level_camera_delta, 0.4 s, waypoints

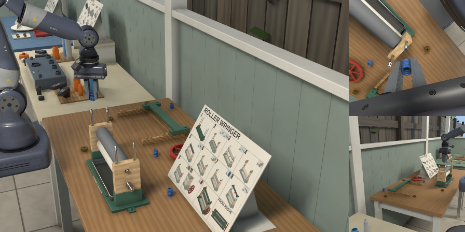R -308 616 1582, -1 100 0, -99 -1 11, 17. Base. Camera 898, 0 41 91, 100 1 0

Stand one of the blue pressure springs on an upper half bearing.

R495531486499500499483 B500500500
